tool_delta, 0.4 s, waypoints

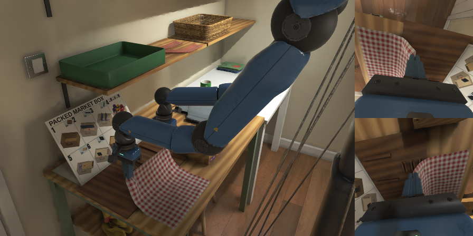R -52 687 1018, 0 100 0, 86 0 -52, 2. L -178 687 812, 0 100 0, -86 0 51, 2. Base. Camera 815, 0 48 88, 100 0 0

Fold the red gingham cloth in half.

R498533492500500500502 L503468492500500500503 B500500500
